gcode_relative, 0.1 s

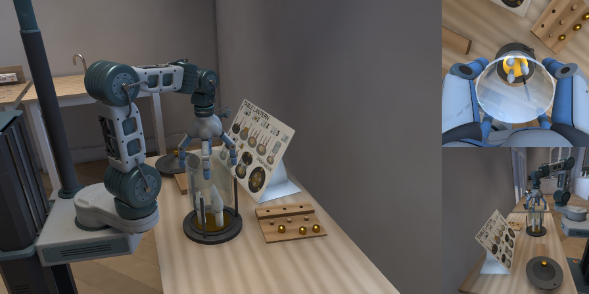R 398 58 246, 0 -1 -100, -16 -99 1, 141, tips 0 -80 158, 80 0 158, 0 80 158, -81 0 158. Base. Camera 307 -974 785, 12 90 -43, 99 -15 -5

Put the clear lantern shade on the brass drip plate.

G91 G1 X0.1 Y0.5 Z-15.1 A0.0 B0.0 C0.0 S126.6
